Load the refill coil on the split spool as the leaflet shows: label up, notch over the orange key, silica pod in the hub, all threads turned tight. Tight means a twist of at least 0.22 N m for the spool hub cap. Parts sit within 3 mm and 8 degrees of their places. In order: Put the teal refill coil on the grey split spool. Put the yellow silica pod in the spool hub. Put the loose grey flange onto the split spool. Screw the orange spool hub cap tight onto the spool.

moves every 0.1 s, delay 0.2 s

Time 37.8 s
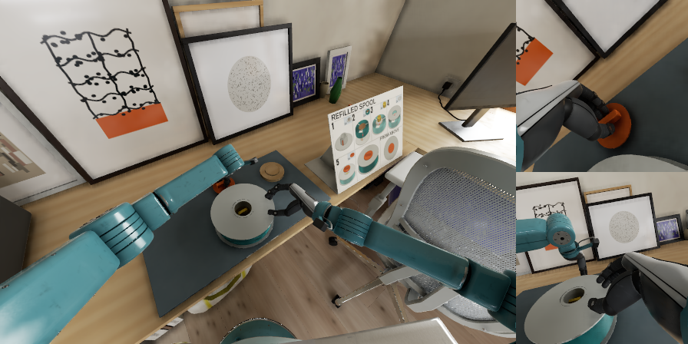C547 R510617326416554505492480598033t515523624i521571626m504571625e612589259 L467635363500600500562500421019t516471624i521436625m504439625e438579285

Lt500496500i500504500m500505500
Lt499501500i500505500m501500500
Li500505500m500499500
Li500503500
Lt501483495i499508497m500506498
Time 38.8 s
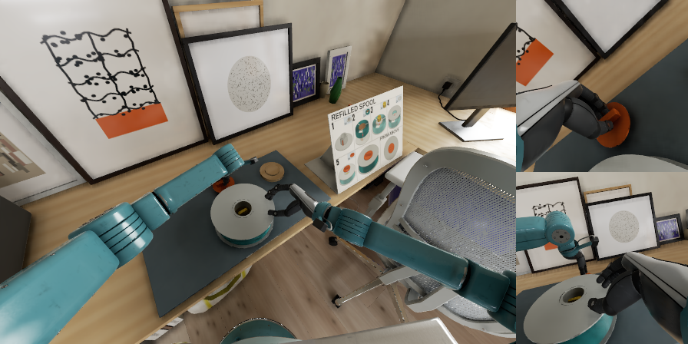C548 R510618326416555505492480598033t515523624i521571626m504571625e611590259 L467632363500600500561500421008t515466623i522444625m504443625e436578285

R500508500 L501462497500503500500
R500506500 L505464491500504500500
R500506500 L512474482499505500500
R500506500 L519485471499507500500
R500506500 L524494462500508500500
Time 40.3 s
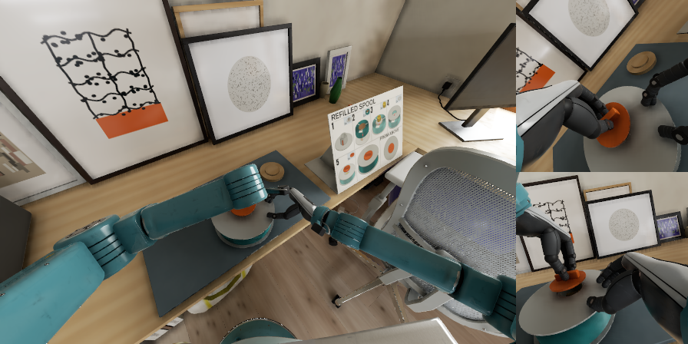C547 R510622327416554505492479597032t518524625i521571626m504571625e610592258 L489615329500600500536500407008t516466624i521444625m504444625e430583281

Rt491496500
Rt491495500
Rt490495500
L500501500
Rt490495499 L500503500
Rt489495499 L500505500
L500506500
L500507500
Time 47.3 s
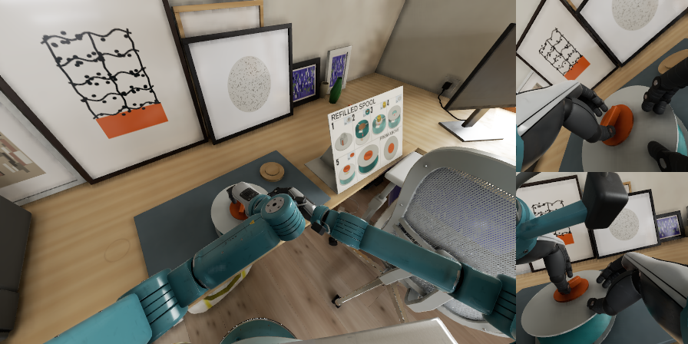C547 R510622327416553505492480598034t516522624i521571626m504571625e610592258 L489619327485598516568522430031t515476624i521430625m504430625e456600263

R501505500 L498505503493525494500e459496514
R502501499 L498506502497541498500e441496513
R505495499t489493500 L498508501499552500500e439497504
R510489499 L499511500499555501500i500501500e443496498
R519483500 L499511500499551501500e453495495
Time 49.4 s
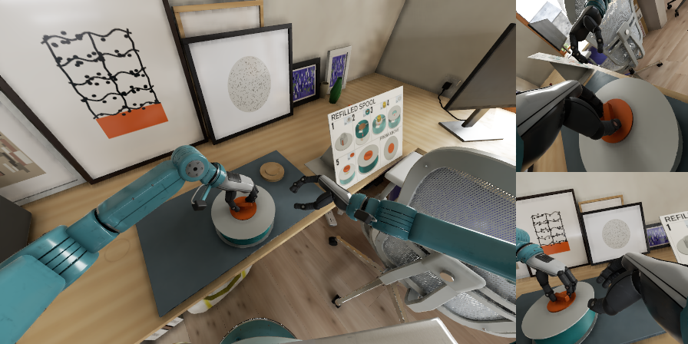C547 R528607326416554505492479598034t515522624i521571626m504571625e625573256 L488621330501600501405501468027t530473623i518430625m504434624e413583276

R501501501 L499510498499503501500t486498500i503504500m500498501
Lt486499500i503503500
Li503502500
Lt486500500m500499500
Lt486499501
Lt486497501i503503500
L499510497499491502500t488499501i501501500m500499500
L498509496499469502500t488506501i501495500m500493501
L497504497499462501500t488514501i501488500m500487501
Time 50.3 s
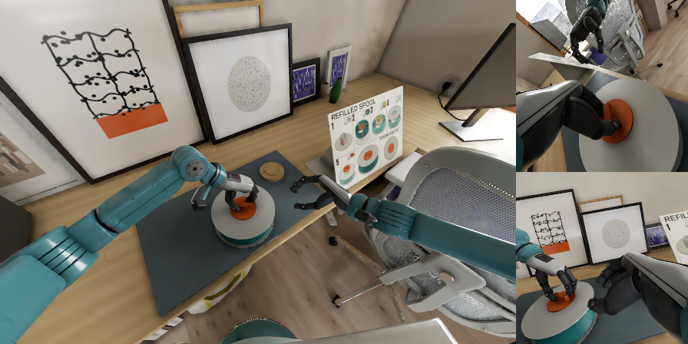C547 R528607326416554505492479598034t515522624i521571626m504571625e625573256 L488621330501600501407501463028t528474624i519430625m504431625e413584275

L497498498500473500500t491516500i502486500m500486500
L499492500500487500500t494516500i502486500m500487500
R500500501 L500485500t498508500i502494500m500493500
L497479500t500502500i501499500m500498500
L491472499i500501500m500501500
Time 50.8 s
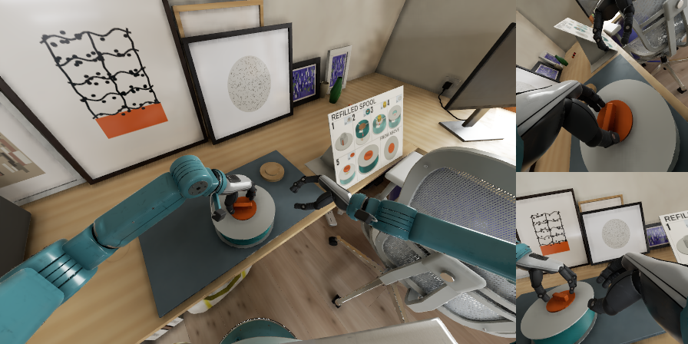C547 R528607326416554505492479598034t515522624i521571626m504571625e625572255 L488618328500600500429500429063t515492625i521415625m504414625e413587272

L481469498
L469468496
L461469495
L459469495
L463472496
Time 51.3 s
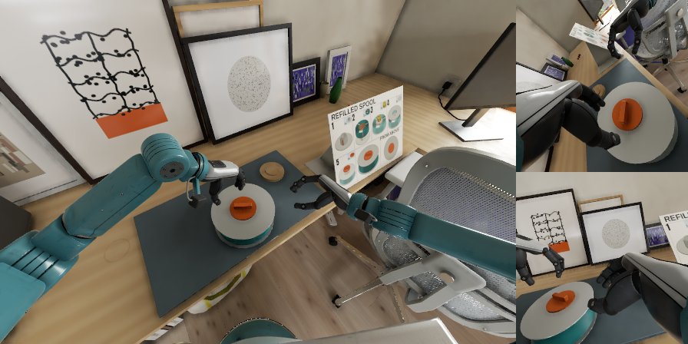C547 R528607326416554505492479598034t515522624i521571626m504571625e625572255 L478604327500600500429500430061t515491625i521415625m504415625e407582272

L471479496
L482487498
L492494499
hold
hold
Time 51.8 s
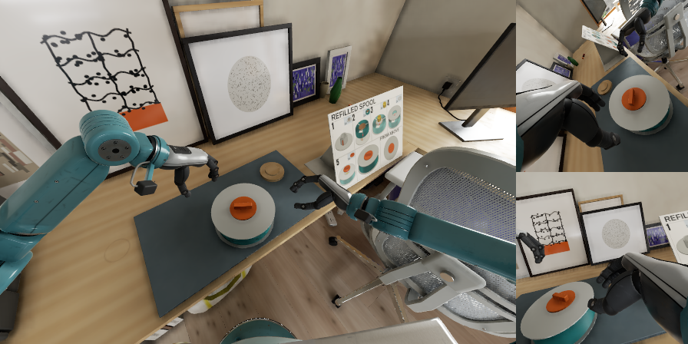C547 R528607326416554505492479598034t515522624i521571626m504571625e625573256 L463592325500600500429500430061t515491625i521415625m504415625e394575268

hold
hold
hold
hold
hold
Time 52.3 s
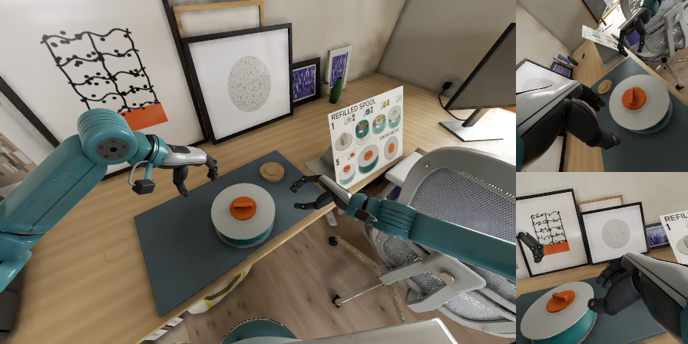C547 R528607326416554505492479598034t515522624i521571626m504571625e625573255 L463592325500600500429500430061t515491625i521415625m504415625e394574268

hold
hold
hold
hold
hold
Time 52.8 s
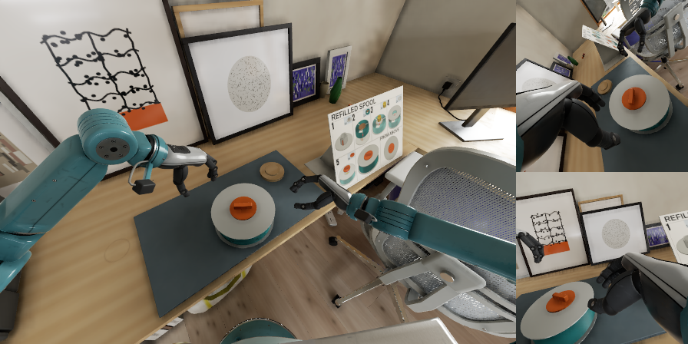C547 R528607326416554505492479598034t515522624i521571626m504571625e625573255 L463592325500600500429500430061t515491625i521415625m504415625e395574268

done
